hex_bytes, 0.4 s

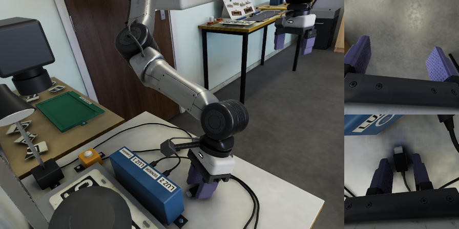R 14 416 347, -35 93 -14, -39 0 92, 35. L 381 262 768, -2 100 -6, -47 5 88, 94. Camera 434, -6 53 85, 99 12 0

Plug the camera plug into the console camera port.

8037FE7F4800800800FFF7FF800800800800800000
